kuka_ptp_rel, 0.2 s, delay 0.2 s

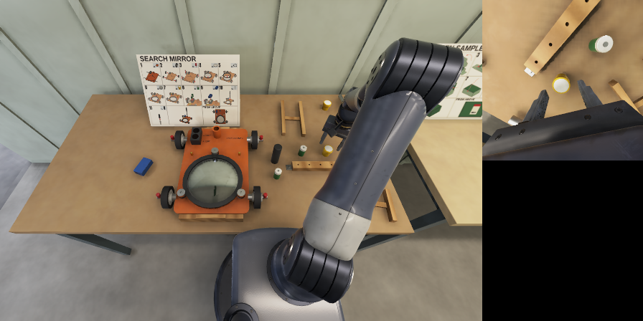R joints 25 49 80 0 52 5, 510 -210 67, 0 0 -100, 50 87 0, 59. Torso joints 463. Base. Head 0 57. Camera 10 153 716, 54 0 -84, 0 -100 0

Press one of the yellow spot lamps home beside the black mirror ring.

PTP_REL {A1 0.06, A2 1.47, A3 -0.24, A4 0.21, A5 -1.03, A6 0.00}
